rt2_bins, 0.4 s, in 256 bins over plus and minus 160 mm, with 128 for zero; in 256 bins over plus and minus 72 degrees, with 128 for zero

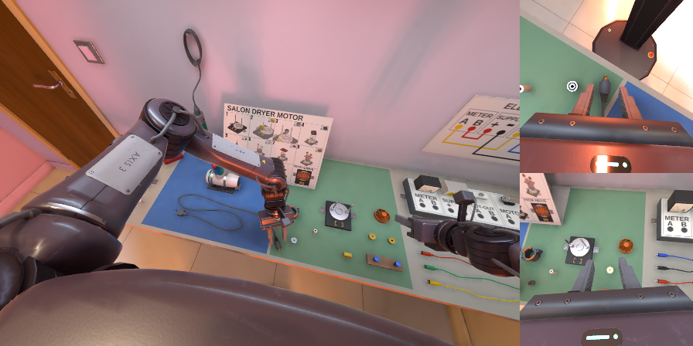R 431 -355 226, 61 11 -79, 17 -99 0, 39. L 352 -1 58, -42 -19 -89, -43 90 1, 40. Base. Camera 128 12 755, 57 13 -81, 21 -98 0

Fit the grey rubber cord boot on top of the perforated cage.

0 128 128 128 128 128 128 165 128 128 125 128 128 127 163 128 128 128
